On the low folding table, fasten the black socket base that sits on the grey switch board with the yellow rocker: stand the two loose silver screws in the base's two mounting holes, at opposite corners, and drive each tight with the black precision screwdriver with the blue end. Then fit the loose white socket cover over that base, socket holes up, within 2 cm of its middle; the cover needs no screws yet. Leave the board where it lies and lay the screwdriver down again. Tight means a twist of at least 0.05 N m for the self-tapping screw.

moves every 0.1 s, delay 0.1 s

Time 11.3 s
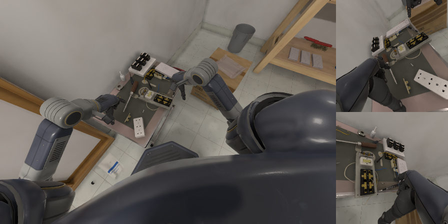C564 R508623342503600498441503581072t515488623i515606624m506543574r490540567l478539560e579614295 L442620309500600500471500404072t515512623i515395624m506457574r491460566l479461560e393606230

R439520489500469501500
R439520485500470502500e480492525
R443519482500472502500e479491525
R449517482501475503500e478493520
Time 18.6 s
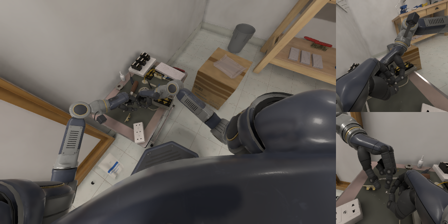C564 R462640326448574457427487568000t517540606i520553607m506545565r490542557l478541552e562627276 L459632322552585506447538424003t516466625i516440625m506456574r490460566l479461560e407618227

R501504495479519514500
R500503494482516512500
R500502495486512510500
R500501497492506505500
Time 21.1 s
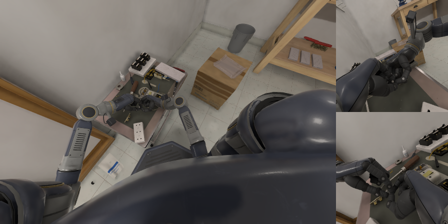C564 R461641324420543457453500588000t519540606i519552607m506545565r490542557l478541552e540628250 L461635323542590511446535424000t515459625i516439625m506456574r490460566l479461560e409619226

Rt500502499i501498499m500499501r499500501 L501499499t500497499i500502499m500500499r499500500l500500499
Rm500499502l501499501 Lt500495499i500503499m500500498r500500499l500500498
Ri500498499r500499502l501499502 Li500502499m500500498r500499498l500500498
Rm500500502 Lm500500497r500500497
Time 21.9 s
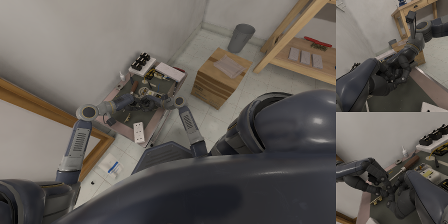C564 R461641324420543457453500588000t518540606i519552608m506544567r490541560l479540554e540628250 L461635323542590511446535424000t515457624i516440625m506456569r490459561l479460556e409619226

Rt500501500i500499500
Rt500499500i500501500
Rt500497500i500502500
Rt500496500i499504500
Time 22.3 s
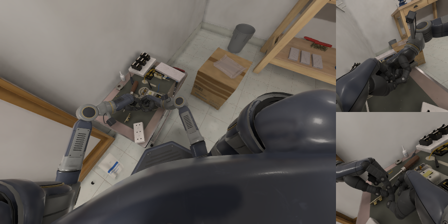C564 R461641324420543457453500588000t518539606i519553608m506544567r490541560l479540554e540628250 L461635323542590511446535424000t515457624i516441625m506456568r490459561l479460555e409619226

Rt500495501i499505500
Rt500492501i499508499m500500502r500500502l500500502 Lt501497499r500500499l500500499
Rt500492502i500505500r500498503l500498503 Lm500500499
Rt500495500i500503500m500500502r500498503
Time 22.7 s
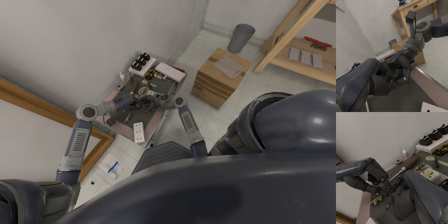C564 R461641324420543457453500588006t518531607i518561607m506544569r490540562l479539556e540628250 L461635323542590511446535424000t515455623i516443625m507456568r490459560l479460555e409619226

Rt500501499m500500502r500499503l500499502
Rm500500505 Lt500502501i500500501m500501507r500501506l500501505
Rl500500501 Li500502501
Rm500500502r500501501l500500501 Li500503501
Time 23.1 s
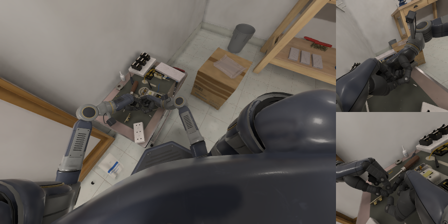C564 R461641324420543457453500588006t518532606i518562608m506544574r490539564l478538558e540628250 L461635323542590511446535424000t515457624i516442626m507457573r490460565l479461559e409619226

Rm500500501r500501501 Li500505500
Rr500501501l501501501 Li500505500
Lt500494498i501507497m500500499r500500499l500500499
Lt500493498i501507497m500500497r500500497l500500497
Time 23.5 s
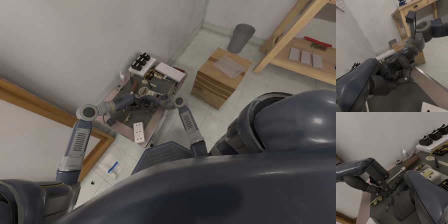C564 R461641324420543457453500588005t518532606i518562608m506544574r490540566l479539559e540628250 L461635323542590511446535424000t515458625i516447626m507457574r490460566l479461559e409619226

Lt501495498i501504498
Lt500497499i500501500m500500497r500499498
Lt500497499m500499500r499500500l501500501
Lt500495498i500502499m500500501r500500501
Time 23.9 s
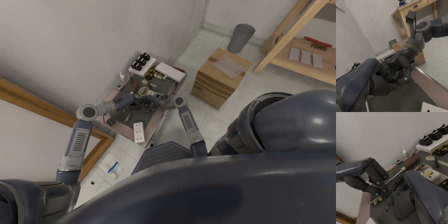C564 R461641324420543457453500588005t518532606i518562608m506544574r490541566l479539559e540628250 L461635323542590511446535424000t515459625i516448626m507457571r490459563l479461557e409619226

Lt501494498i501505498m500500501r499500500l501500500
Lt501494498m500500499r500499499l500500499
Lm500500498r500500498
R503497501501499500500 L498495499500501500500t500498499i500502499m500500499r500500499
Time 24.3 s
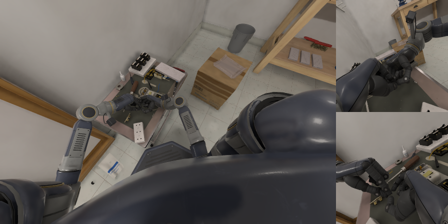C564 R461641324420543457453500588005t518532606i518562608m506544574r490541566l479539559e540628250 L461635323542590511446535424000t515458624i517447626m507456571r490459563l479461557e409619226

R506493502502498498500 L495489498501503500500t500504500i500496500m500500502r500500502l500500501
R511493501509493493500 L489480496503513499500t500509500i499492500m500500504r500500502l500500502
R514494500516487488500 L484472494505524499500r500500502
R514496498521482484500 L485472494505525499500r500500502l500500502
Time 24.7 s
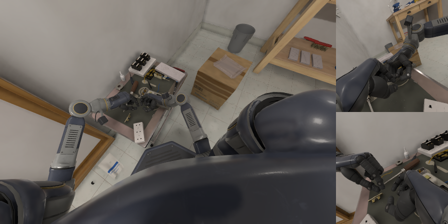C564 R466639324430556456443494582005t518532606i518562608m506544574r490541566l479539559e549630257 L456627321545589507432538437002t515465624i516441626m507457574r490460565l478461558e401614231

R515498496525479482500 L489479496504520498500
R515499495526478481500 L495488498503512498500l501500501
R515500495526478480500 L499495499
R514501494526478481500e523488536
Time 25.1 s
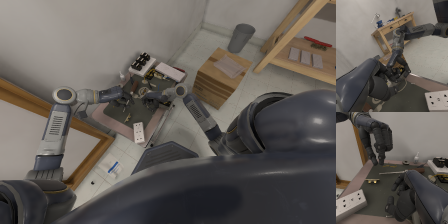C564 R474640323465588467417488555005t518532606i518562608m506544574r490541566l479539559e564627275 L454621320547588502422543453004t515467624i516439626m507456574r490459566l479461560e397610237

R513503494525480482500e518488531 L500500499
R509509495521483484500e511490523
R504514496517486487500
R501514497512489491500
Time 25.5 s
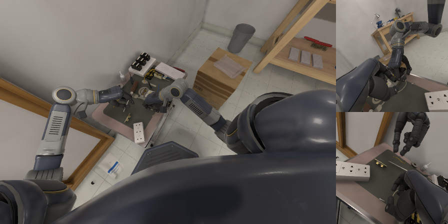C564 R479644322494600493404496528005t518532606i518562608m506544574r490541566l479539559e569623285 L453621320547588502423542453004t515467624i516439626m507456574r490459566l479461560e397610237

R500512498508493494500
R500507499504497497500
hold
hold
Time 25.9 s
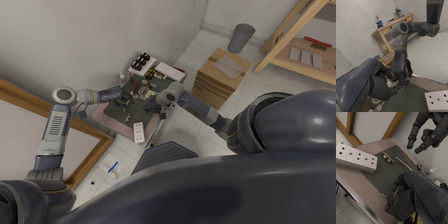C564 R479647322500600500402500521005t518532606i518562608m506544574r490541566l479539559e569622286 L453621320547588502423542453004t515467624i516439626m507456574r490459566l479461560e397610237

R500505500500501500500
R500512501500503500500
R501515501500503500500
R501514501500502501500
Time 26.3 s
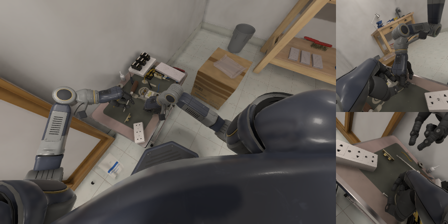C564 R479652322500600500403500524005t518532606i518562608m506544574r490541566l479539559e569623283 L453621320547588502423542453004t515467624i516439626m507456574r490459566l479461560e397610237

R500511500
R500507500501501500500
hold
R501501499t499501500
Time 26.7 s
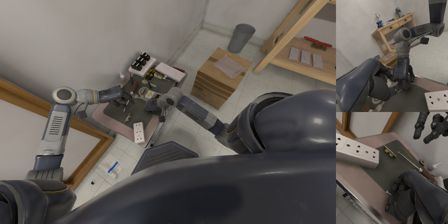C564 R479655323500600500403500525005t518532606i518562607m506544574r490541566l479539559e569624280 L453621320547588502423542453004t515467624i516439626m507456574r490459566l479461560e397610237

hold
Ri499499501
Rt500501500i500499500m500500499
Rt501504499i501497499m500500497r500500497l500500498
hold
Ri500497499m500500497r500500497l500500497
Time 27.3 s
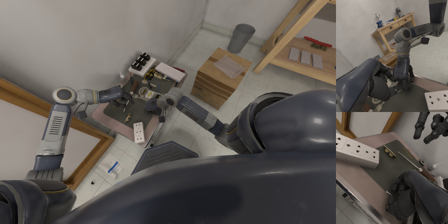C564 R479655322500600500403500525002t518535606i519560607m506544572r490541564l479539558e569624280 L453621320547588502423542453004t515467624i516439626m507456574r490459566l479461560e397610237

Rt500501499m500500497r500500497
Rm500500497l501500498
Rt500501499i500499500m500500497r500500497l500501498
Rt500501500i500498500m500500497r500500497l500501498
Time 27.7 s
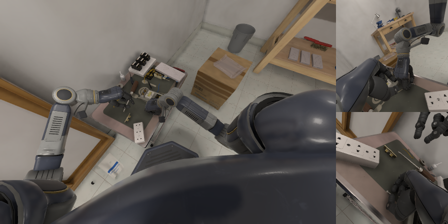C564 R479655322500600500403500525000t518537605i519558606m506544569r490540561l479539555e569624280 L453621320547588502423542453004t515467624i516439626m507456574r490459566l479461560e397610237

Rt500501500m500500497r500501498l500501498
Rt500501500r499501498l500501498
Rt500502500i500499500m500501498
Rr499501499
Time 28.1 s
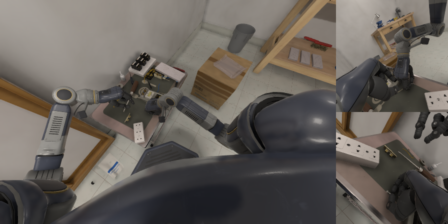C564 R479655322500600500403500525000t518539604i519556606m507544565r490541558l478541553e569624280 L453621320547588502423542453004t515467624i516439626m507456574r490459566l479461560e397610237

Ri500499500
Rt500501500i500499500
Ri500499500r500501500
Rt500501500
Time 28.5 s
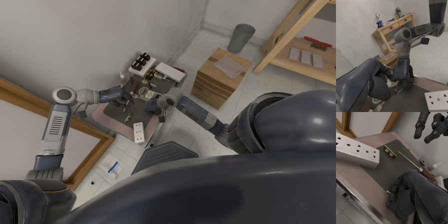C564 R479655322500600500403500525000t518540605i519555606m507545564r490542557l478541552e569624280 L453621320547588502423542453004t515467624i516439626m507456574r490459566l479461560e397610237

Rt500501500i500499501
Rt500501500
Rt500501500i500498500
Rt500502500 L502502500
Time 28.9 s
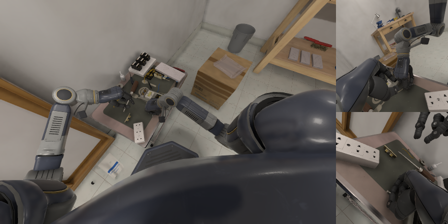C564 R479655322500600500403500525000t518540605i519555606m507545564r490543557l478541552e569624280 L453621320547588502423542453004t515467624i516439626m507456574r490459566l479461560e397610237

R501498500 L508508502
R501495500 L512515505
R500492499 L512520505e505504503
R500489499498501501500t500501500i500499500m500500501 L509520504
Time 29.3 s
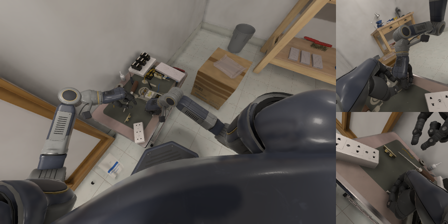C564 R479654322500600500403500525000t518541605i519555607m507545564r490543557l478541552e569624281 L457626321547588501423542453004t515467624i516439626m507456574r490459566l479461560e399612238

R499483501494504504500m500499502r500499501l500499501 L506515502
R497477502490508508500m500499503r500499502l501499502 L503509501
R496474502486512512500r500499502 L501504500
R493475502482515515500i500498500
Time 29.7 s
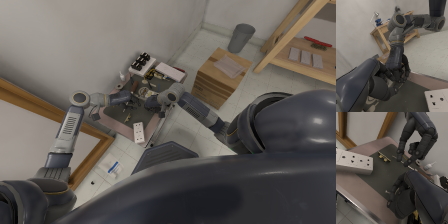C564 R477646323491599489406495534000t518541606i519555607m507544567r490542559l479540554e567624281 L459632322547588501423542453004t515467624i516439626m507456574r490459566l479461560e401613238

R490485503477518518500r500500501
R487495503475520520500m500500501
R485500503475521520500
R484503502475520520500t500502499
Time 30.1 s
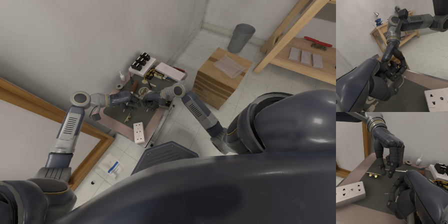C564 R471640323458583464422488562000t518541606i519554608m507543568r490541560l479540554e560628269 L459632322547588501423542453004t515467624i516439626m507456574r490459566l479461560e401613238

R484505502475520521500
R485505501476520519500
R488503500481515514500
R492502499488510510500e472495478
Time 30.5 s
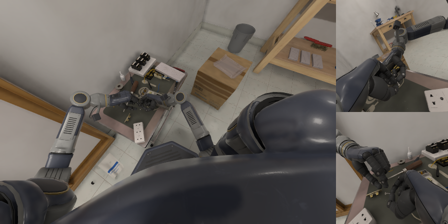C564 R463640323426550456447497585000t518541606i519554608m507543568r490541560l479540554e543629253 L459632322547588502423542453004t515467624i516439626m507456574r490459566l479461560e401613238

R497501499495505505500e482497487
hold
R501500500
hold
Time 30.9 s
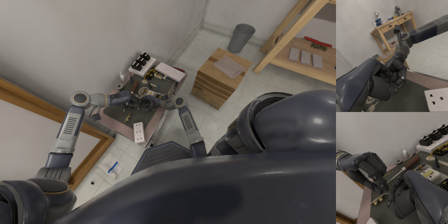C564 R461640323420542457453500588000t518541606i519554608m507543568r490541560l479540554e539628249 L459632322547588501423542453004t515467624i516439626m507456574r490459566l479461560e401613238

hold
L499498499501501501500
L498496498504504501500
L497496497512510502500
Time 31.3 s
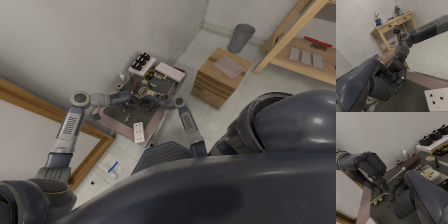C564 R461640324420542457453500588000t518541606i519554608m507543568r490541560l479540554e539628249 L459631322547588502422542455004t515467624i516439626m507456574r490459566l479461560e400613238

L496498495520516504500
L496500493524520505500
L497501492527523505500e498498502
L497502493528524505500e497497503
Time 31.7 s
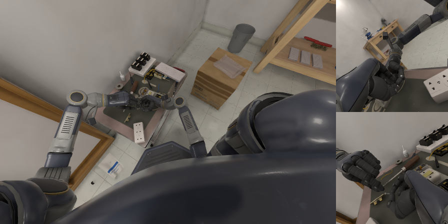C564 R461640324420542457453500588000t518541606i519554608m507543568r490541560l479540554e539628249 L457631320544588518412546490004t515467624i516439626m507456574r490459566l479461560e400613239

L497504494529524505500e498497504
L498505496528524505500
L500506497528524505500
L500507497528524506500
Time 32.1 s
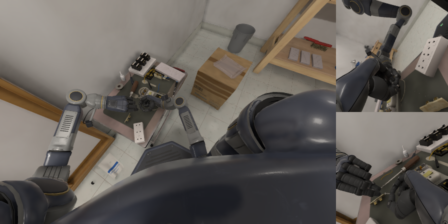C564 R461641324420542457453500588000t518541606i519554608m507543568r490541560l479540554e539628249 L456633319548579538415533541004t515467624i516439626m507456574r490459566l479461560e400612240

L500506498526522505500
L500505499520517504500e496496504
L500503499513511503500
L500501499506506501500
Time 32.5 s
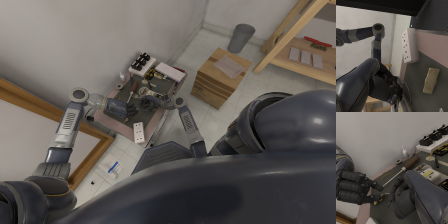C564 R461641324420542457453500588000t518541606i519554608m507543568r490541560l479540554e539628249 L456635319556567548430508571004t515467624i516439626m507456574r490459566l479461560e399611242

L501500499502502500500
hold
hold
L500500501500502499500
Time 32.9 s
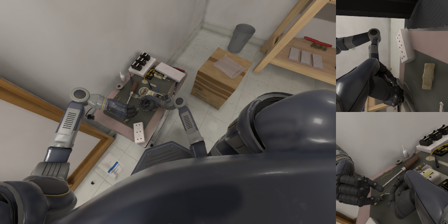C564 R461641324420542457453500588000t518541606i519554608m507543568r490541560l479540554e539628249 L456635319557566549432505573004t515467624i516439626m507456574r490459566l479461560e399611242

L500501502500504497500
L499503504499506496500
L500503504499508495500
L502503504500506496500
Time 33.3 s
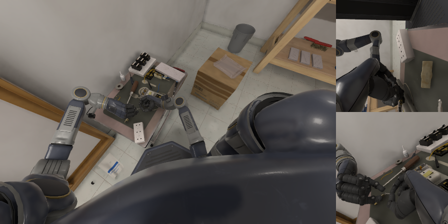C564 R461641324420542457453500588000t518541606i519554608m507543568r490541560l479540554e539628249 L456636320564563544438509578004t515467624i516439626m507456574r490459566l479461560e399610247

L504502503500503498500
L505502503
L505501503
L504501502
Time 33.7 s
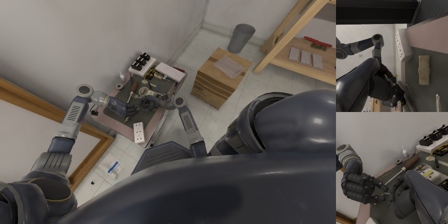C564 R461641324420542457453500588000t518541606i519554608m507543568r490541560l479540554e539628249 L458637321568561540442511581004t515467624i516439626m507456574r490459566l479461560e400609250

L503500501
hold
hold
hold
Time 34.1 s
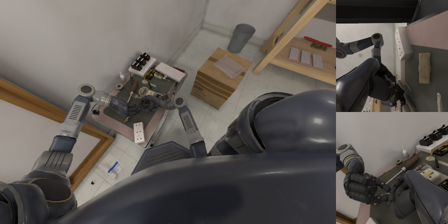C564 R461641324420542457453500588000t518541606i519554608m507543568r490541560l479540554e539628249 L458637322568561541442511581004t515467624i516439626m507456574r490459566l479461560e400609250

L501499501
hold
L501499501
hold
hold
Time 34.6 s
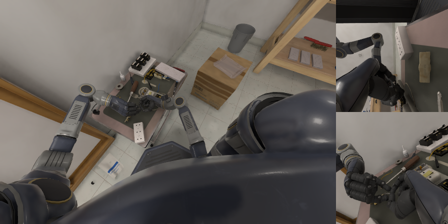C564 R461641324420542457453500588000t518541606i519554608m507543568r490541560l479540554e539628249 L459637322568561541442511581004t515467624i516439626m507456574r490459566l479461560e400609251

hold
Lt500495500i500505500
hold
Lt500495500i501505500
Lt500496500
